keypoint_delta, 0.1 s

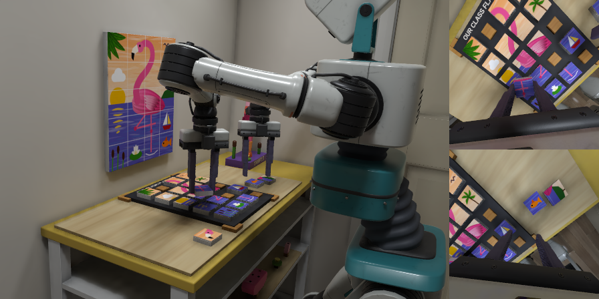R 125 372 1234, 2 99 -10, 99 0 17, 64. L -42 375 1066, 0 100 0, 94 0 35, 48. Base. Camera 455, 1 24 97, 100 -6 0

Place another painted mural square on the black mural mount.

R513502527496500520499500493 L518499520490500510508500494
